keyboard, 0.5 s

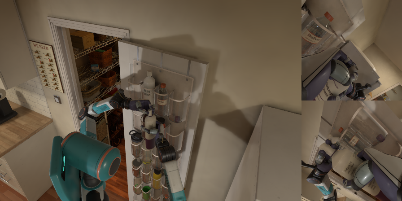R -5 717 850, -82 -3 57, 57 0 82, 53, tips 15 13 122, 21 91 122, 4 70 123, -12 74 120, -28 94 102. L 11 624 835, 49 0 -87, -87 0 -49, 15, tips 15 -31 122, 23 -61 122, 5 -60 123, -8 -29 69, -17 -31 59. Camera 2395, 1 55 83, 100 -2 0

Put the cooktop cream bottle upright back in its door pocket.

R> s1 z37 thumb 0 -21 0 index 0 19 -5 middle 1 30 -1 ring 0 24 -1 little 0 8 -4 L> s1 x15 ring 0 0 -3 little 0 0 -2
